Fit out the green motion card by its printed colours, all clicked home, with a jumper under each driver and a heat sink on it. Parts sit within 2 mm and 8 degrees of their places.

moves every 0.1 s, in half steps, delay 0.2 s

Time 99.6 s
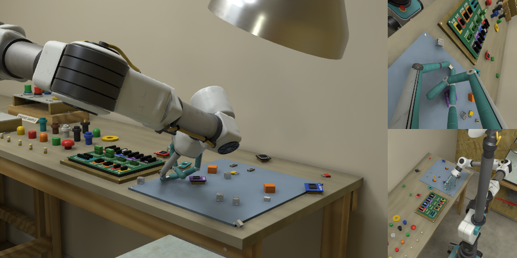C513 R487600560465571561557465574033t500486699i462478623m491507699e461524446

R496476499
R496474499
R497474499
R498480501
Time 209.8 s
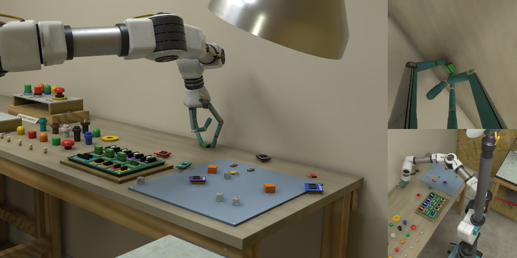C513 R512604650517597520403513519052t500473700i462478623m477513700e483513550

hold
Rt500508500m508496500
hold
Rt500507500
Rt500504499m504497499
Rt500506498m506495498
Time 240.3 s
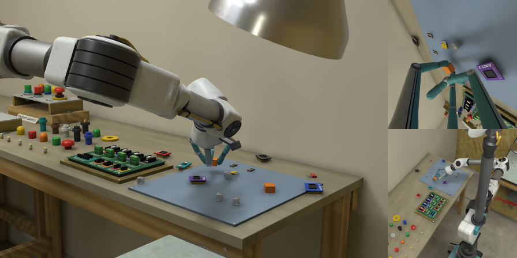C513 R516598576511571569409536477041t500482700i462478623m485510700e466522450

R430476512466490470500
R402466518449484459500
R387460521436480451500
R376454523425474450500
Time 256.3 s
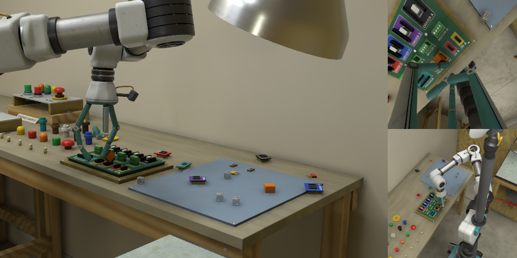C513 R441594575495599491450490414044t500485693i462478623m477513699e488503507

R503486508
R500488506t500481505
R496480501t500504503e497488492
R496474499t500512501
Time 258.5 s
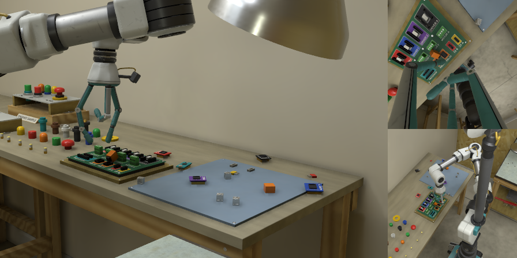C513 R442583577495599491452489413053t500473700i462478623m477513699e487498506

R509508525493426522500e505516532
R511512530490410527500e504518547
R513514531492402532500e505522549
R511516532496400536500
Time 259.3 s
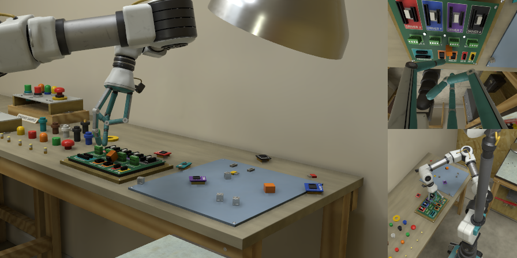C513 R446587585479593471554486417053t500473700i462478623m477513699e489506523

R511514530507410550500
R510512528508418548500
R508510523508432542500
R506508517508448533500
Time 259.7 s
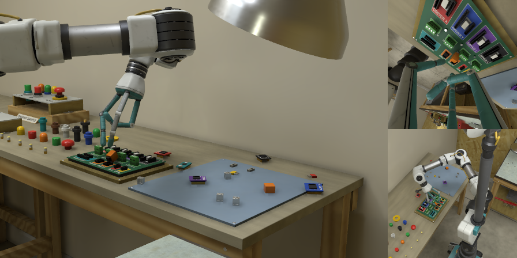C513 R448589590471587459591511459053t500473700i462478623m477513699e488513533

R501504510505468521500
R499502504504482511500
hold
R498498501
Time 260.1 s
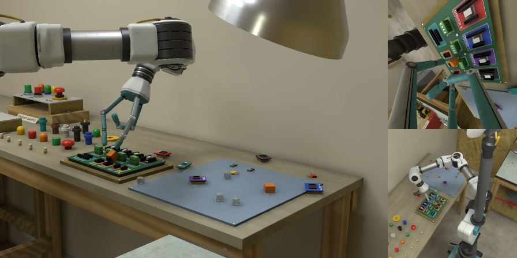C513 R449590592468583455595527483053t500473700i462478623m477513699e487516537

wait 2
Rt500505499m504498500
hold
Rt500504500
hold
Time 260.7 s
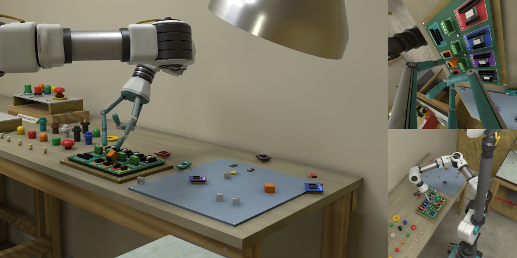C513 R449590592468583455595528484049t500476699i462478623m479512699e487516538

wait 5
R497502499498500501500
R498508501499502503500
R498520501
R498528501
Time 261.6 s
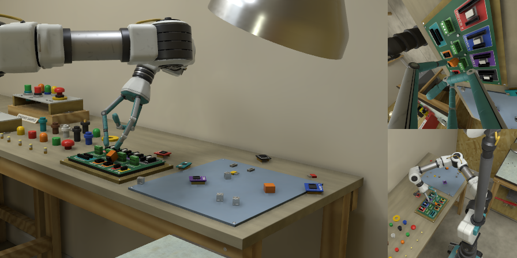C513 R449591592468583455595528484046t500478699i462478623m480511699e487517538

R497530499
R497526499
R498518501
R498508501
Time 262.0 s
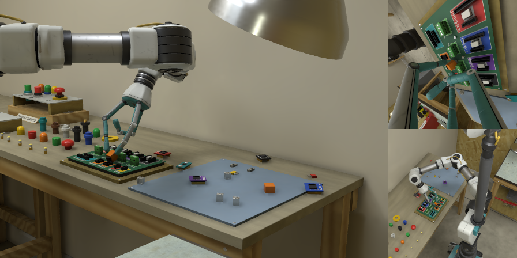C513 R449596592466583455594529483046t500478699i462478623m480511699e487520538

hold
hold
hold
hold
hold
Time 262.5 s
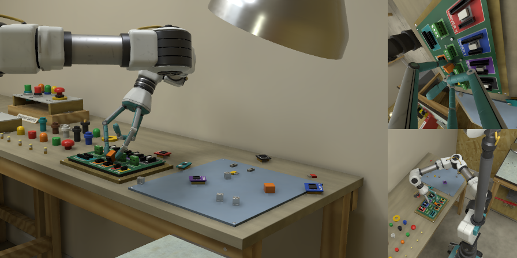C513 R449597592467583455594529483046t500478699i462478623m480511699e487520538

Rt500507500m506497500
hold
Rt500507500m507496500
Rt500504500
Rt500506500m507496500
Rt500508499m507495500
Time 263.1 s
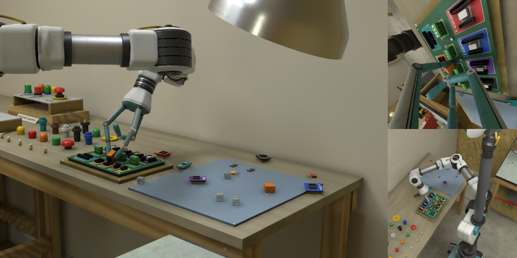C513 R449597592467583455594529483038t500485700i462478623m486509700e487520538

Rt500509498m508494499
R497500499t500510496m509492496
Rt500508496m508491496
Rt500506497m507490497
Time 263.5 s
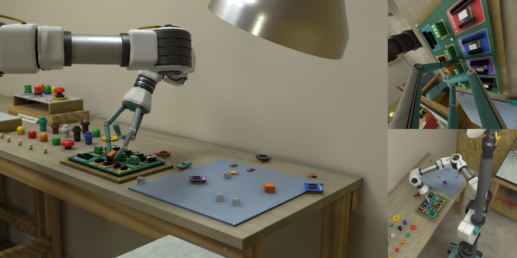C513 R449597592467583455594529483036t500487700i462478623m487510702e487520538

hold
hold
R497496499
R497494499
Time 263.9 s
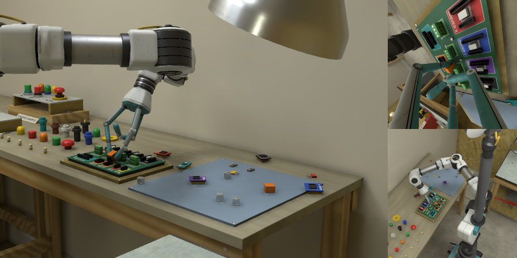C513 R449597592467583455594529483036t500487699i462478623m487509701e487520538

R496486499
R496478501
R496472501e500484500
R498474501
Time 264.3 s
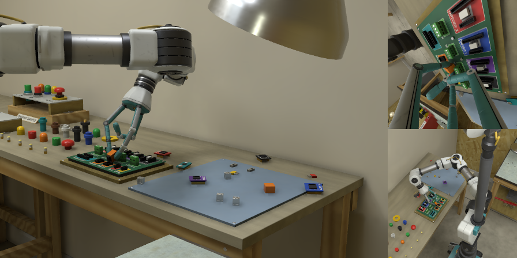C513 R449596592467583455594529483036t500487699i462478623m486509702e487520538

R497480499
R497488499498500501500
R497492499
hold
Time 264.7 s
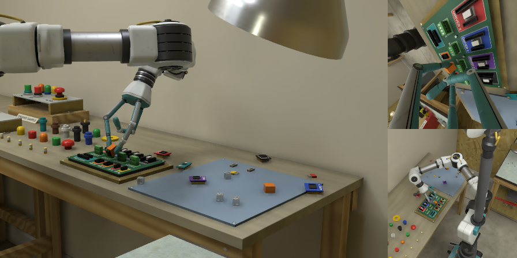C513 R449592592467583455594529483036t500487699i462478623m486509702e487517538

hold
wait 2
R497498499499504498500
R497498499498510494500
R497496497491526486500
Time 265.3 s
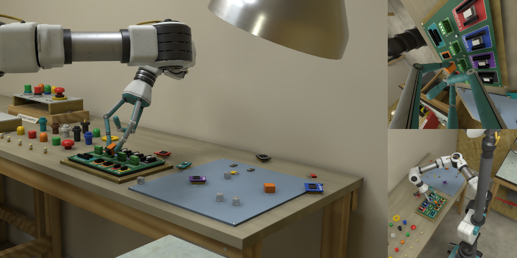C513 R449592592466582454594529483036t500487699i462478623m486509702e487517538

R495494493486542477500
R495492491479562469500
R493490487474574463500e504480482
R493490487469582460500e503476484
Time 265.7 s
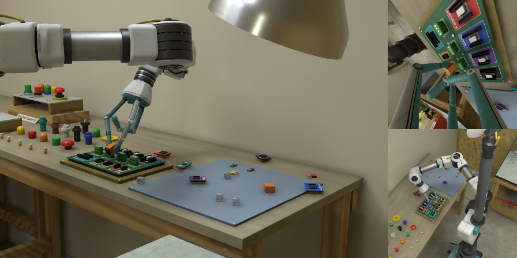C513 R449592591466583455592519465036t500487699i462478623m486509702e488516536

R493488487468586458500
R495490487466588459500
R495490487466588459500
R495490487467588461500
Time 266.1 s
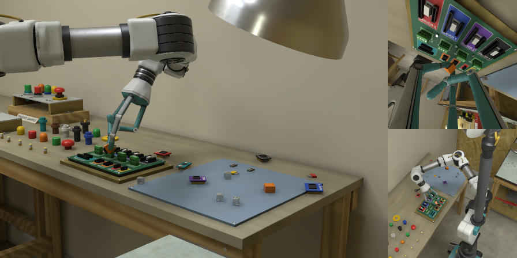C513 R448590589464583458563488423036t500487699i462478623m486509702e488511533

R494490489467588461500e500474483
R493490487465588461500
R493490487465586461500
R493490487463588462500
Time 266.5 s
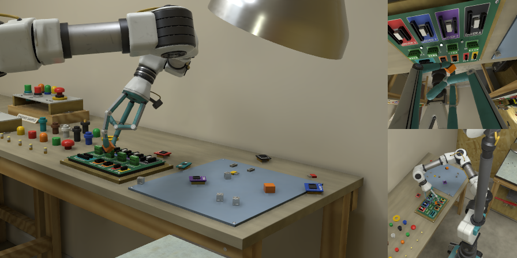C513 R447589587462584461509461408036t500487699i462478623m486509702e488507529

R495490487464588464500
R495490487464588464500e499476479
R493490487464588464500e498472482
R493488487462588465500
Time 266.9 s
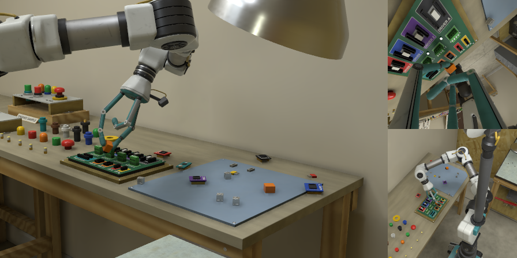C513 R447588585460584463453447430036t500487699i462478623m486509702e488503526

R493490487463588467500e502496476
R495492487463584468500e502498476
R495494487467578472500e503498478
R495498491470564477500e500502483
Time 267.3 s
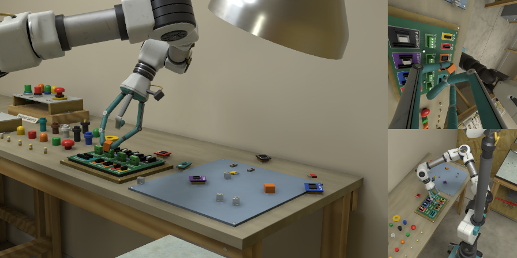C513 R446586583459584466416450479036t500487699i462478623m486509702e488500522

R494504494477550483500e504516488
R496520495485530488500e506526492
R497530499492516494500
R497528499497506497500
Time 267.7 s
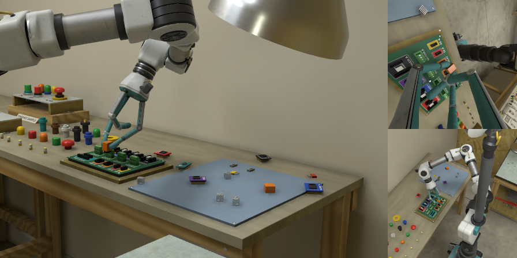C513 R445587581457584467410462520036t500487699i462478623m486509702e488501520

R496520499
hold
R498504501
R498500501
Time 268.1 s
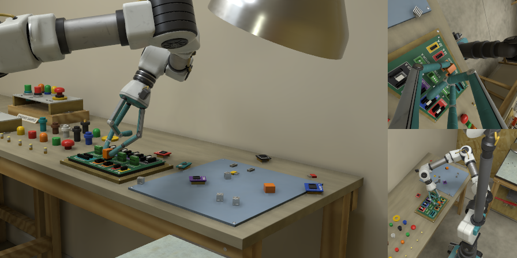C513 R445591581457584467410464525036t500487699i462478623m486509702e489504521

hold
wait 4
R497500499
R497502499
R497504499
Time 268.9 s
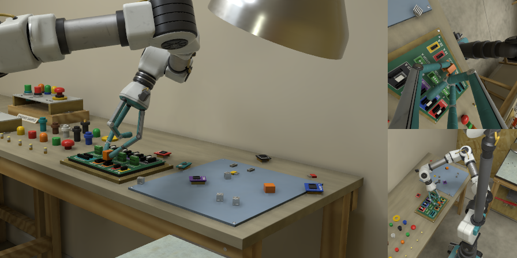C513 R446592581457584467410464525036t500487699i462478623m486509702e489504521

R496504499
R496504501
hold
R498500501
